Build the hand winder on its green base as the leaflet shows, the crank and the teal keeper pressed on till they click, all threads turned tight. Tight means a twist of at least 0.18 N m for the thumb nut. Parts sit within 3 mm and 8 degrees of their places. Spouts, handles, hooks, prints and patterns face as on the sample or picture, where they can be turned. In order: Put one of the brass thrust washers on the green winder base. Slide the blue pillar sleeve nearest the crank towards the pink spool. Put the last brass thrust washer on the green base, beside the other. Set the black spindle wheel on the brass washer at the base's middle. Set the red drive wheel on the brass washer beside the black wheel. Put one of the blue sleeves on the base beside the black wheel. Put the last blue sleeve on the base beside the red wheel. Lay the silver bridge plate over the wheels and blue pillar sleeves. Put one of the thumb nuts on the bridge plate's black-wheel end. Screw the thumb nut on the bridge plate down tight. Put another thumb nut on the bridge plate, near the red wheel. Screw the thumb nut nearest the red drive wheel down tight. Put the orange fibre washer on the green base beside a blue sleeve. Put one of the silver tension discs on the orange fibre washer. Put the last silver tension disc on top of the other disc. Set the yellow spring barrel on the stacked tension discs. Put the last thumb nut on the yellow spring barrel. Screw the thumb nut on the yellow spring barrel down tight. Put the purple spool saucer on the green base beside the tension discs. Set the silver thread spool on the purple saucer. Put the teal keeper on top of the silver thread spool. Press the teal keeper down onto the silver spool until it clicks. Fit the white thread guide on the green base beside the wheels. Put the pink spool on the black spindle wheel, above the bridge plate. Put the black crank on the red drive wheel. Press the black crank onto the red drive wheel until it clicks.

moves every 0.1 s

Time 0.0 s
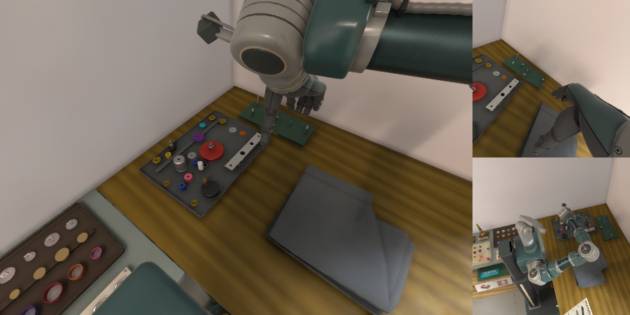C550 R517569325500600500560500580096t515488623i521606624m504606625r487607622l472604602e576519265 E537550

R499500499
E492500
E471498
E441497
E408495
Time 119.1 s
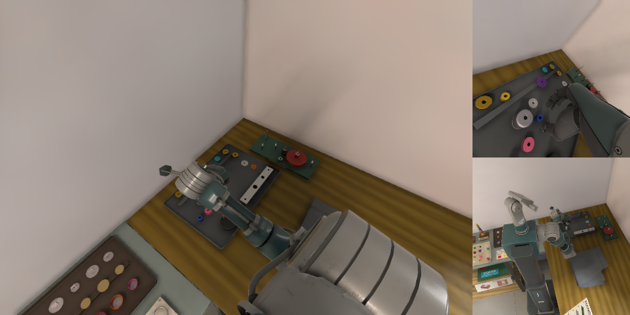C548 R476655347500600500532500595028t515525624i524569625m507568625r490540566l479539559e534636282 E454548

R500507499
R500515499501500500500e506500497
R500521499e507500495
R501522500e505501494
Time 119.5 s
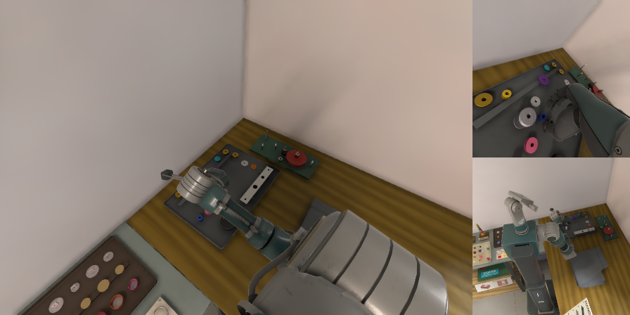C548 R476661347500600500532500595028t515525624i524569625m507568625r490540566l479539559e536636281 E454548

R500518499e503501495
R500512499
R500505499
hold
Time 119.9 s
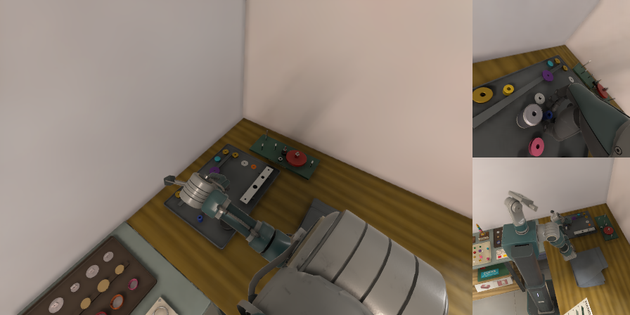C548 R476667347500600500532500595028t515525624i524569625m507568625r490540566l479539559e537637279 E454548

hold
Rt500505500i500495500m500496500
hold
Ri500495500m500496500
Rt500504500i500495500m500496500
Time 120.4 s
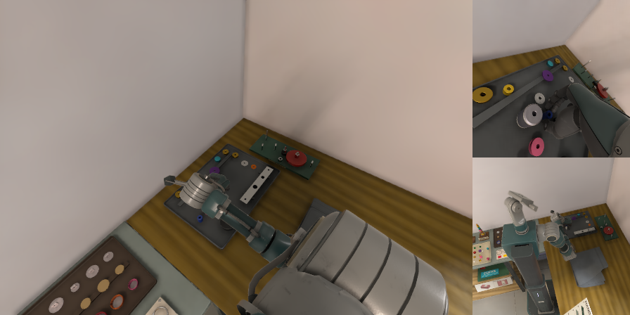C548 R476667347500600500532500595020t515530624i524564625m507565625r490540566l479539559e537637279 E454548

Rt500503500i500495500m500496500
Rt500503500i500495500m500496500
Rt500504500i500494500m500496500
Rt500499500i500499499m500496500
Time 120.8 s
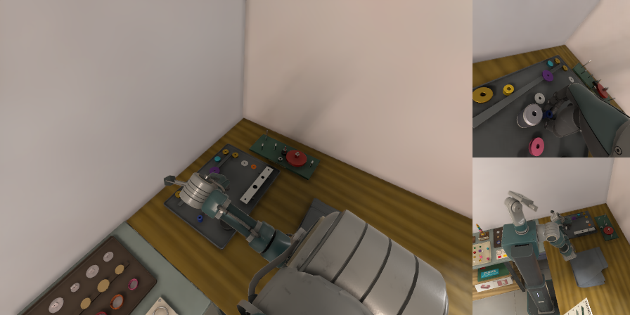C548 R476666347500600500532500595013t515532624i524559626m507560625r490540566l479539559e537637279 E454548

Rm500496500
Ri499501499m500495500
Rm500498500
Rt501506499i499498500m500500499r500500499
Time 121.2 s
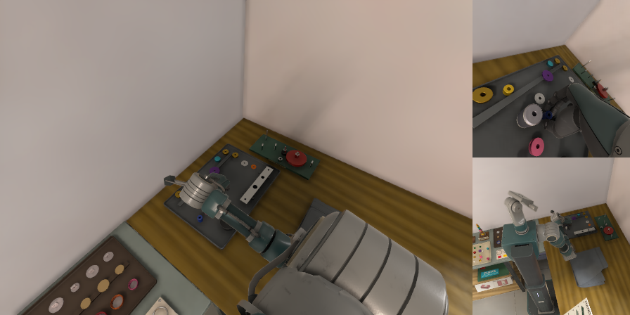C548 R476666347500600500532500595013t515530625i524560625m507556625r490540566l479539559e537637279 E454548

Rt501508499r500500497l500500498
Rt500506499
Rm500498499r500500497l500500497
Ri500496499m499497499r500500497
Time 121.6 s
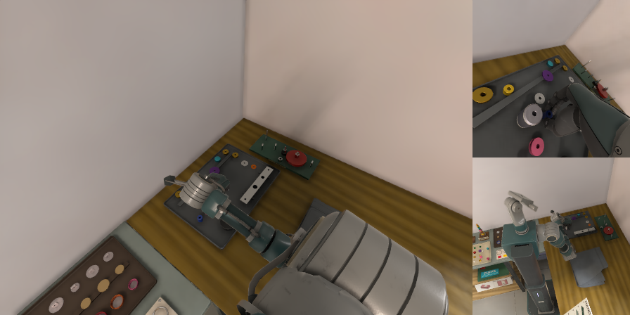C548 R476666347500600500532500595011t515533624i523560626m507558625r491540564l479539557e537637279 E454548

Rt500505499l500500498
Rr500501498l500501498
Rt501506498m500497499r499501498
R500496498l500501498
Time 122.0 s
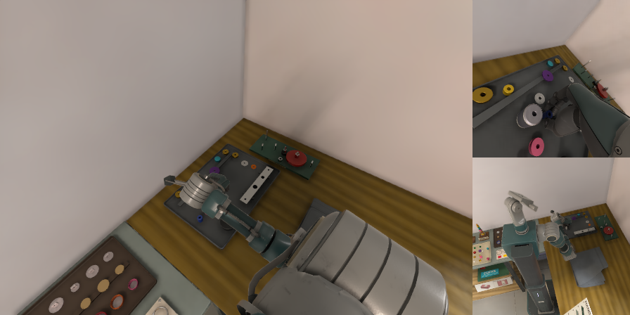C548 R476666347500600500532500595010t514533625i524559625m506557625r490541561l479540555e537637279 E454548

R500490498
R500479499i499496499r500501498
R500468499
R503459502
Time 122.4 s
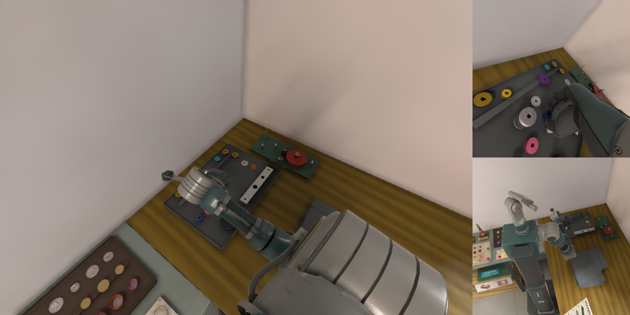C548 R476661347500600500532500595010t515533624i524559626m506557625r490541559l478541553e535636281 E454548

R509453507
R518458516500499500500e506490524
R529473526500497500500
R538487534500496500500
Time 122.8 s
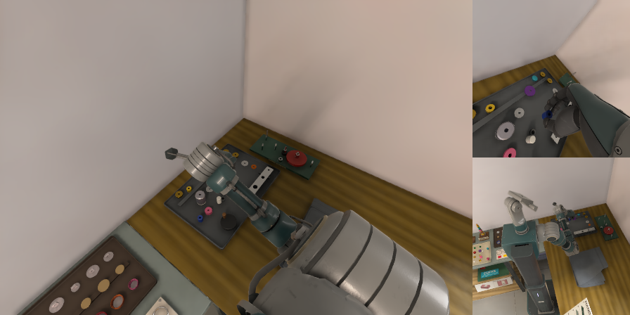C548 R483643354500600501531499595010t515532624i524559626m506557625r490542558l478541553e538633290 E454548

R541495537500496500500
R540498537500496500500t500507498
R540499537501496500500t500508498i499495498r500501499l500501499
R540498537501497500500m500497499e525486509
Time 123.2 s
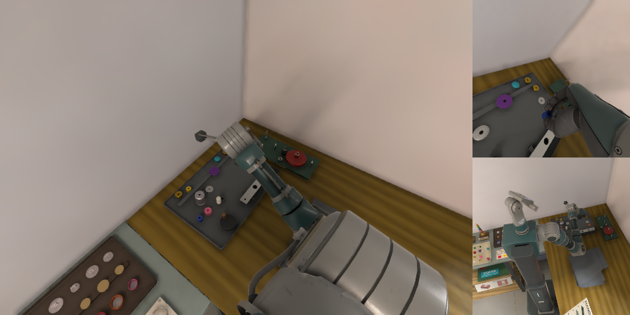C548 R500642370500600500525500597010t514533624i524559626m506557625r490542558l478541553e548628293 E454548

R541498537501497500500r500501498l500501498
R541498537501496500500
R540498537501496500500
R539499536501497500500
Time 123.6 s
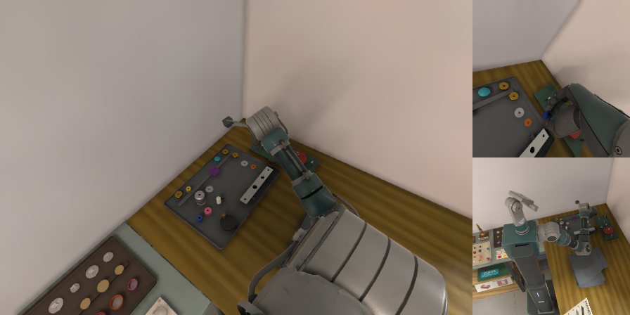C548 R515642384500600500520500598010t514533624i524558625m506557625r490543557l478542551e556622297 E454548

R538500535501497500500
R535501531501497499500
R529502526501498499500
R522504520500498500500
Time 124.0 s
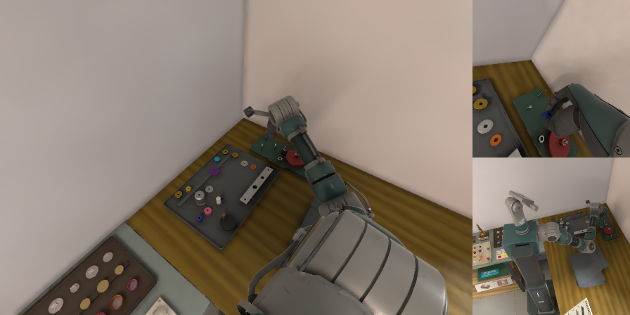C548 R532643399500600500516500599010t514533624i524558625m506557625r490543556l478542551e560617302 E454548

R517505515
R512507510501499500500t501506499i499496499m500498500
R509511506r500500501l501500501
R505515503m500498499l501499501
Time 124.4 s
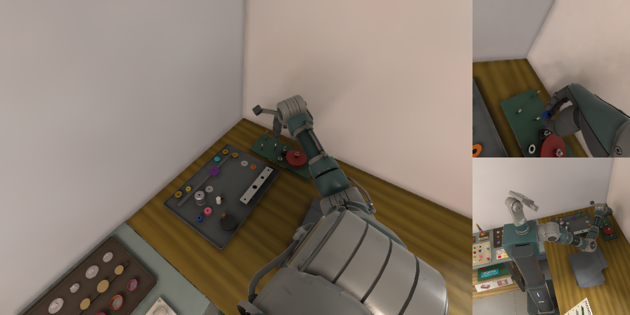C548 R537646405500600500514500599010t514532624i524558625m506557625r490543556l478542551e560615303 E454548

R502518501
R500514499
R500507498
hold
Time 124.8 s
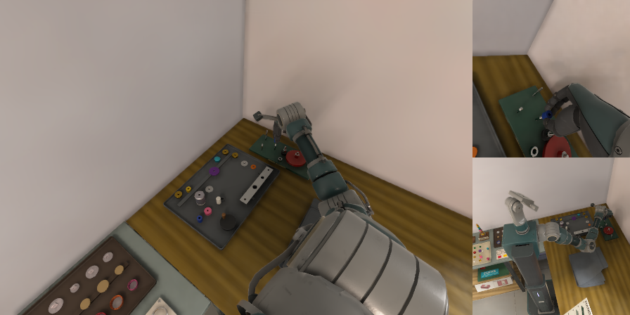C548 R538653405500600500514500599010t514532625i524558625m506557625r490542557l479541552e560617302 E454548

hold
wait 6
R499503499500500501500
R500506500
R500507500
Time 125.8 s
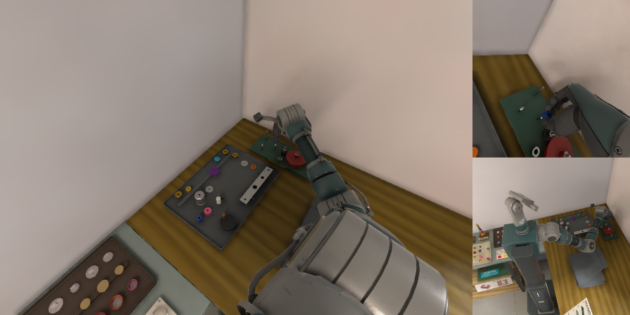C548 R538654406499600500514500599010t514532625i524558625m506557625r490542558l479541552e559617302 E454548

R501504499
R501503498
R500503498
hold
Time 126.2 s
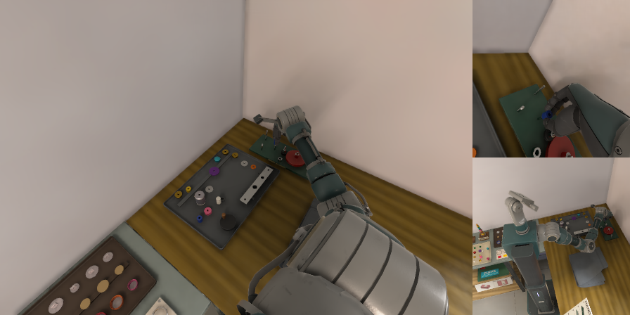C548 R538656406499600500514500599010t514532625i524558625m506557625r490542558l479541552e559617302 E454548

R500500499
hold
hold
hold
R500504499
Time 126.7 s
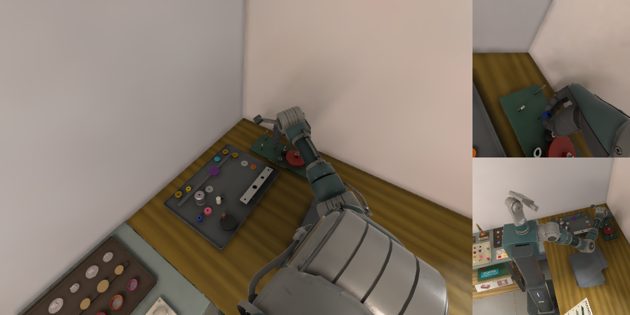C548 R538656406499600500514500599010t514532625i524558625m506557625r490542558l479541552e559617302 E454548

R500509499
R499513498
R500514498
R500513498
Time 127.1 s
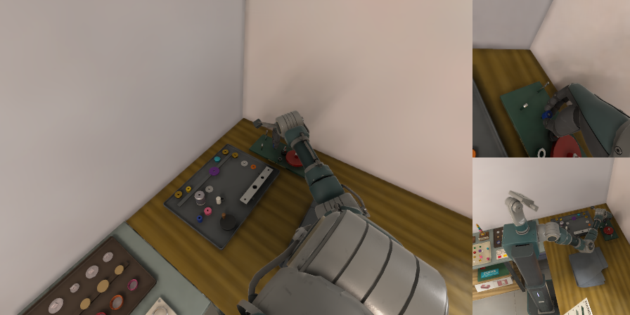C548 R538661406499600500514500599010t514532625i524558625m506557625r490542558l479541552e558619301 E454548

R500511499
R500506499
Rt500504499i499497499m500499500r500500501l500500501
Rt500502500i500499500r500500501l500500501
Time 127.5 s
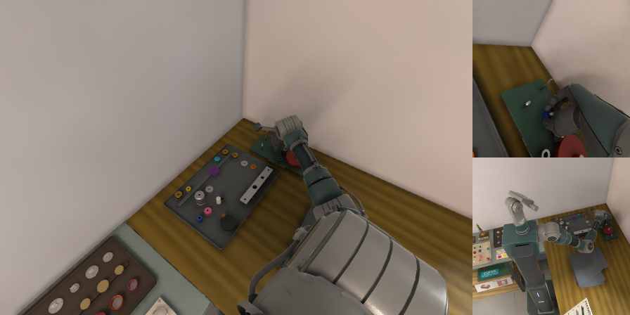C548 R538665406499600500514500599010t514532625i524558625m506557625r490542558l479541552e557619301 E454548

Rt500499500i500501500m500501500r500500499l500500499
Rt500499500i500501500m500501500r500500499l500500499
Rt500498500i500502500m500502500
Rt500498500i500503500m500503500
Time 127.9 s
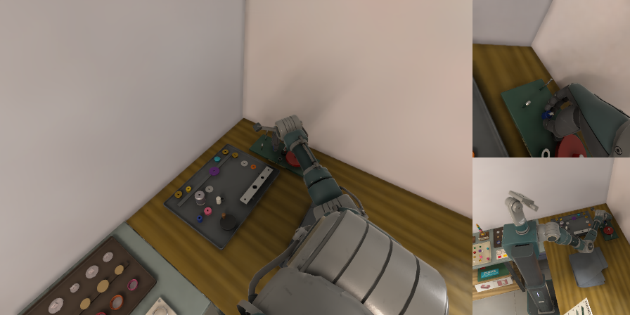C548 R538665406499600500514500599013t514531625i524560626m506558625r490542557l478541552e557619301 E454548

Rt500495500i500506500m500508500r500500501l500500501
Rt501497500r500499502l501499504
Rr500498506l500499503
Rl501498503
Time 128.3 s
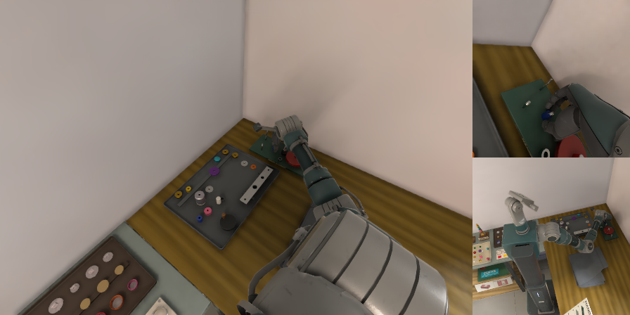C548 R538665406499600500514500599023t514527625i524565626m506565625r490542559l478540554e557619301 E454548

Rm500501500r500499504l501498503
Rr500500502l501499503
Rr500500502
Rr500500502
Rl500500501
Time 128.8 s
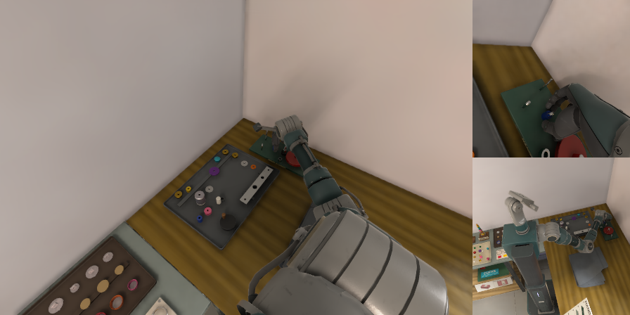C548 R538665406499600500514500599024t515527625i524566626m506566625r490540565l479538558e557619301 E454548

hold
hold
R500492498l500501501
R500484498
R500474498e508492505
